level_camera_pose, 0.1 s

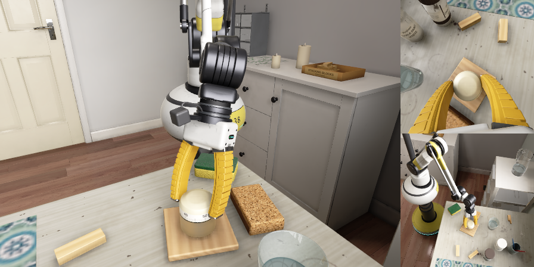R -14 329 394, -19 94 -28, -82 0 57, 66. Camera 394, -1 42 91, 100 2 0
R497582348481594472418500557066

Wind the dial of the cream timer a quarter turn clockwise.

R496585348476594476430500571054
